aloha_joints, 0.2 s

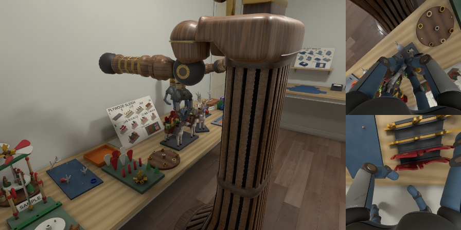R joints 58 78 -97 75 80 -80 -26, 745 -505 124, 0 0 -100, 71 71 0, 40, tips 0 -30 163, 146 0 158, 0 29 163, -144 0 159. L joints 11 91 -102 129 91 -78 35, 340 -86 234, -13 3 -99, -13 99 5, 9, tips 0 17 178, 14 0 179, 0 -12 177, -13 0 179. Torso joints 391. Base. Camera -370 929 711, 58 -74 -35, -79 -61 -2
[0.188, 1.595, -1.772, 2.251, 1.585, -1.368, 0.611, 0.05, 0.000, 0.017, 0.178, 0.014, 0.000, 0.179, 0.000, -0.012, 0.177, -0.013, 0.000, 0.179, 1.019, 1.363, -1.701, 1.313, 1.397, -1.394, -0.462, 0.20, 0.000, -0.030, 0.163, 0.146, 0.000, 0.158, 0.000, 0.029, 0.163, -0.144, 0.000, 0.159, 0.391, 0.000, 0.000, 0.000]

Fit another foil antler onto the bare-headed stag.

[0.188, 1.604, -1.774, 2.254, 1.589, -1.361, 0.612, 0.00, 0.000, 0.015, 0.177, 0.002, -0.003, 0.173, 0.001, -0.004, 0.173, -0.004, -0.001, 0.174, 1.021, 1.366, -1.699, 1.317, 1.399, -1.398, -0.460, 0.20, 0.000, -0.030, 0.163, 0.146, 0.000, 0.158, 0.000, 0.029, 0.163, -0.147, 0.000, 0.158, 0.387, 0.000, 0.000, 0.000]
